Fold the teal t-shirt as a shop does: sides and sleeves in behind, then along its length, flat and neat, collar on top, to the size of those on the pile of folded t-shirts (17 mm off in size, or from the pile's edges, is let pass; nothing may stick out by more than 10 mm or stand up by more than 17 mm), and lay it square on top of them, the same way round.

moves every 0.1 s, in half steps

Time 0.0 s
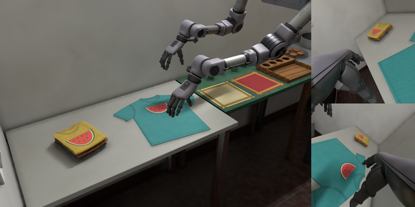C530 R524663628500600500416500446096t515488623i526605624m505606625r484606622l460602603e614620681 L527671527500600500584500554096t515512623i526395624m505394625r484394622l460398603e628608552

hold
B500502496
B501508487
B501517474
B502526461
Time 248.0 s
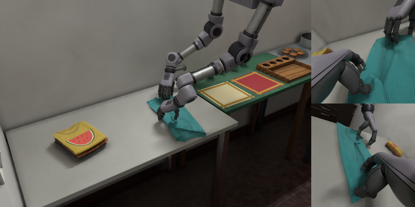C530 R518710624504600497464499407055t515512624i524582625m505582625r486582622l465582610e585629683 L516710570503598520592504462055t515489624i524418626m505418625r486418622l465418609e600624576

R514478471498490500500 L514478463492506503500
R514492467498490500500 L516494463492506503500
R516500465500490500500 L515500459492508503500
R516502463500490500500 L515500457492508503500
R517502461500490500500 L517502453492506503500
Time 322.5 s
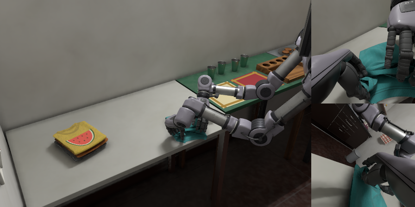C530 R556711550476594476505477403034t516559616i526606624m505610625r484609620l460601604e640678582 L527712539514596522551512415033t504501623i520454620m505452620r489453621l472452610e609680493

R502498494496494496500 L503494490
R502494494492492497500 L505492486
R503492492490490497500 L507490484
R503492492490488495500 L509488483
R503492492490488495500 L509486483
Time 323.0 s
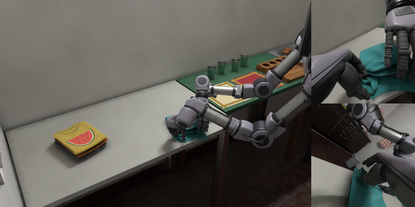C530 R557710548481593468512470405034t516559616i526606624m505610625r484609620l460601604e637676584 L528709535514596522552512415033t504501623i520454620m505452620r489453621l472452610e610681490

R503490492490488495500 L507484484
R503488492490488495500 L505482484
R503486492490490495500 L503480488
R503482492492490495500 L501478492
R504482494494492494500 L500476494500500502500
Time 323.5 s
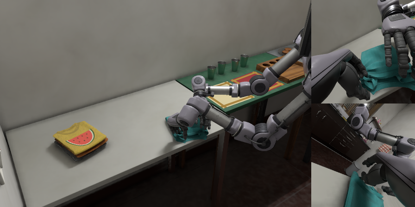C530 R558707546489590459520461410034t516559616i526606624m505610625r484609620l460602603e632673585 L530705532514596522552512415033t504501623i520454620m505452620r489453621l472452610e610681486

R504478494496494496500 L500476494
R504478496498496498500 L500478494500500502500
R504474498498498498500 L500476494
R504474500498498498500 L498476496500500502500
R504472500498496498500 L498476496
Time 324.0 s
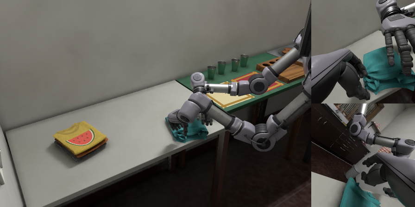C530 R559700545493589456522458412034t516559616i526606624m505610625r484609620l460602603e631671585 L529698530512597522551513415033t504501623i520454620m505452620r489453621l472452610e609680485

R504472500 L498478498500500502500
R504474500498498498500 L498480498
R504476500496498498500 L498482498
R502478502 L498484498
hold
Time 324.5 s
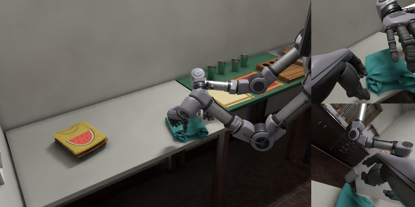C530 R560694545494588454524456413034t516559616i526606624m505610625r484609620l460602603e630671585 L529693530511597522551514415033t504501623i520454620m505452620r489453621l472452610e607679484

R500496500 L498498500500498502500
L500500500
L502500500500500500500
hold
R500500502
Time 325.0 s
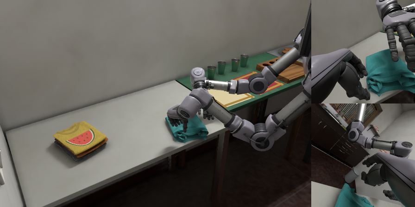C530 R560693545495588454524456413034t516559616i526606624m505610625r484609620l460602603e630671585 L529693530511597522552514415033t504501623i520454620m505452620r489453621l472452610e608680484

R500500506502506498500i500502499
R503500514502514498500
R503500518502520498500
R503502522504522498500
R501500522504524496500
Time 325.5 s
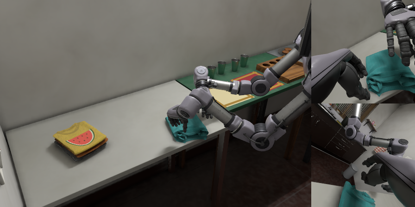C530 R560693548490590456512458410034t516559616i526605625m505610625r484609620l460602603e634674585 L529693530511597522552514415033t504501623i520454620m505452620r489453621l472452610e607680484

R501500522504526496500
R502500524504528498500
R502502526504530498500
R502502528504530496500
R502502528504532496500
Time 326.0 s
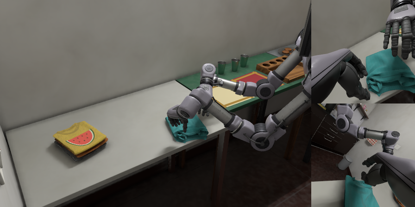C530 R560693555483591463487461409034t516559616i526605625m505610625r484609620l460602603e642680587 L529693530511597522552514415033t504501623i520454620m505452620r489453621l472452610e607680484

R500502528506532496500
R500504528506532496500
R498502528504534496500
R498504528504534496500
R498504528504534494500
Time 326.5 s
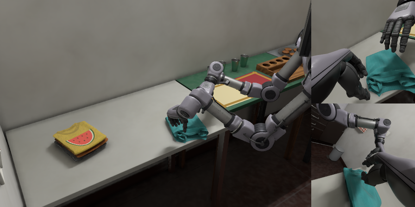C530 R560694563477593472459465416034t516559616i526605625m505610625r484609620l460602603e650685588 L529693530511597522552514415033t504501623i520454620m505452620r489453621l472452610e607680484

R496506528502534494500
R496506528500534494500
R496508528502534494500
R496510526502532494500
R496510524502532496500
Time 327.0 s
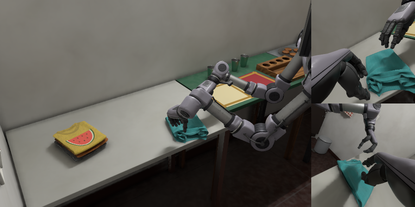C530 R559696571476595481433469432034t516559616i526605625m505610625r484609620l460602603e656687589 L529693530511597522552514415033t504501623i520454620m505452620r489453621l472452610e607680484

R496510524502530496500
R496510524500528496500
R494512524500528496500
R493512522502526496500
R495510518502524496500
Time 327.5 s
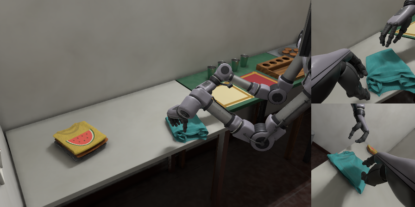C530 R557699577476596487417473451034t516559616i526605625m505610625r484609620l460602603e661689589 L529693530511597522552514415033t504501623i520454620m505452620r489453621l472452610e607680484

R495508516502524496500
R495510516500522496500
R495508514500518496500
hold
R498500502502504500500
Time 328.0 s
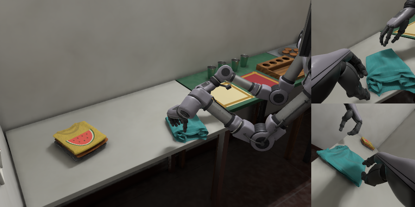C530 R556701581478597491409476466034t516559616i526605624m505610625r484609620l460602603e662689588 L529693530511597522552514415033t504501623i520454620m505452620r489453621l472452610e607680484

R500500500
hold
Rt500500499
Rt511504498i501505498m500503500r500501500
Rt530512493i502523488m500515497r499507498l499503498
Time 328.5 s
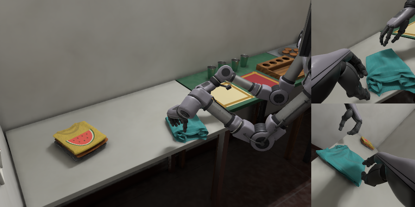C530 R556701581477597492409476466034t519559615i526606624m505611625r484609620l460602603e662689588 L529693530511597522552514415033t504501623i520454620m505452620r489453621l472452610e607680484

Rt539522483i503531480m500523493r499514494l499505497
Rt532531471i503530478m500532485r498524487l497514489
Rt509535466i502519482m500528481r498523485l496516486
Rt498525475m500517486l497514486
Rt495512487r499510491l498508491
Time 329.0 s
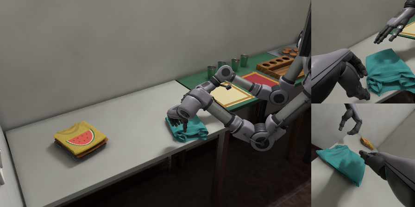C530 R556701581477597492409476466030t560600578i530640601m505650605r481638605l457617591e662689588 L529693530511597522552514415033t504501623i520454620m505452620r489453621l472452610e607680484

Rt496504496m500503496r499507493
Rt499501499m500502498
Rt496502500 Lt518490504i501490504m500494503r500498501
Rt499501500 Lt549468499i504453506m500471511r498482506l499495501
Rt501500500 Lt564444483i508422492m500433506r496450505l494472502
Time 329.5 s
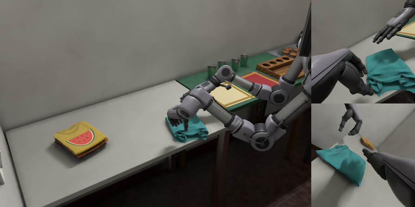C530 R556701581477597492409476466028t556604574i530640601m505654602r480645598l456619589e662689588 L529693530511597522552514415035t525491627i522439625m505443625r489449623l472451610e607680484

Lt548427463i508424478m500415487r493424490l488445492
Lt507426453i505451475m500428473r493425472l487440481
Lt484448465i503478483r496457477l490456476
Rt498501500 Lt481474483i501491491m500487489r498482486
Li501495495m500495495r499492492
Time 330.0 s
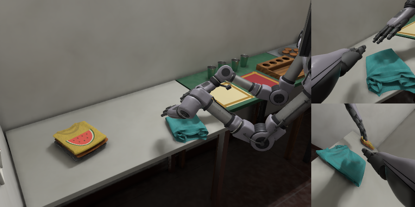C530 R556701581477597492409476466028t557603574i530640601m505654602r480645598l456619589e662689588 L529693530511597522552514415029t559399575i530359600m505349605r481361604l457382590e607680484

R500502500 Lt496497499m500497497l499496495
R498508498498500502500t501500500
R496518494
R495526490496500502500 Lt501500500
R493530488496500504500t499500500
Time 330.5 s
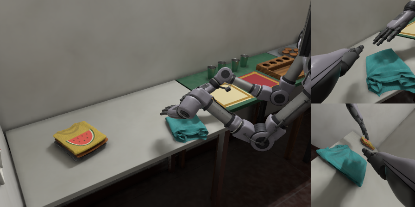C530 R555704580476597490409474467028t558603574i530640601m505654602r480645598l456619589e663690587 L529693530511597522552514415030t556396574i530356597m505346602r480356598l456378585e607680484

R493532486496500506500 Lt499500500
R493534486496500506500t498501500 Lt497499500
R493534486496500506500
R491536487496500506500t498501500 Lt499500500
R491536487496500506500
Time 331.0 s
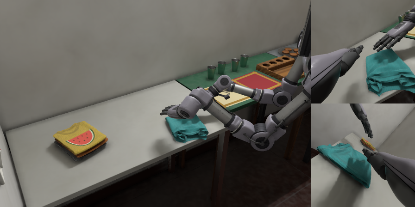C530 R553713576471595487411468468027t556604574i530640601m505654602r480645598l456619589e665690584 L529693530511597522552514415029t554396574i530356597m505346602r480356598l456378585e607680484

R493536486496500504500t501499500
R493534488496500504500t501500500
R493530488496500506500
R493526490
R495522492498502504500t499500500
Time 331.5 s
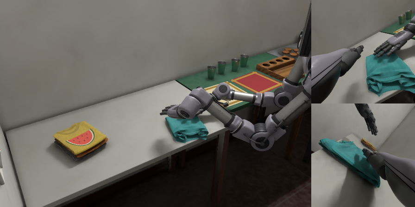C530 R551721573467593484412464469028t556604574i530640601m505654602r480645598l456620589e666691582 L529693530511597522552514415030t555396574i530356597m505346602r480356598l456378585e607680484

R496512496
hold
hold
hold
hold
R502500500500498496500
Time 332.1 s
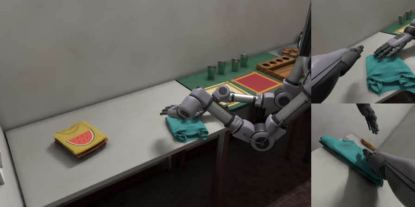C530 R551723573466593484412463469028t555604574i530640601m505654602r480645598l456620588e666691582 L529693530511597522552514415030t555396574i530356597m505346602r480356598l456378585e607680484

R506500500499498492500
R506502502499500490500
R508504501499500490500
R506506500499498488500
R504506500499498488500
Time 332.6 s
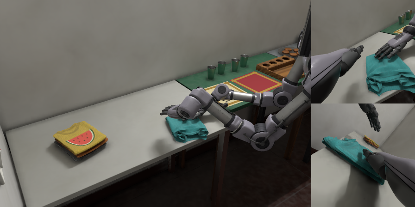C530 R553724573475595483410471468028t555604574i530640601m505654602r480645598l456620588e665690583 L529693530511597522552514415030t555396574i530356597m505346602r480356598l456378585e607680484

R502508500499498490500
R502510500
R500510500500500498500
R500510500
R500510500
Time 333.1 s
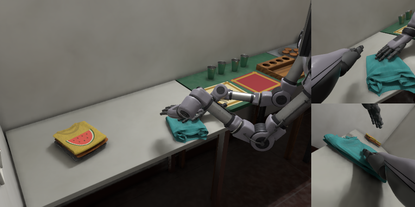C530 R553726573478596483409474468028t555604574i530640601m505654602r480645598l456620588e664690584 L529693530511597522552514415030t555396574i530356597m505346602r480356598l456378585e607680484

R500512500i500503496l500502497
Ri500503495
Ri500504495m500499501l499502497
R500504502i500504494l499502496
R498504506i500502496m500498502l499503495
